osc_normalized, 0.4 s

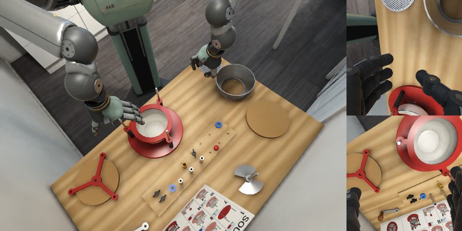R 606 -171 284, 0 1 -100, 0 100 1, 126, tips 0 -75 145, 23 74 147, 0 74 147, -23 74 147. L 459 208 193, -29 -10 -95, 91 28 -31, 34, tips 0 26 145, 23 -25 146, 0 -25 147, -23 -25 147. Base. Camera 927 -60 873, -42 10 -90, 37 93 -7

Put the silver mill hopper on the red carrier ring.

[-0.001, 0.005, 0.002, 0.000, 0.000, 0.000, -1.00, 0.000, 0.000, 0.000, 0.000, 0.000, 0.000, 0.000, 0.000, 0.000, 0.000, 0.000, 0.000, 0.071, 0.540, -0.158, -0.100, 0.179, 0.670, 0.45, 0.000, 0.000, 0.000, 0.000, 0.000, 0.000, 0.000, 0.000, 0.000, 0.000, 0.000, 0.000, 0.000, 0.000, 0.000]
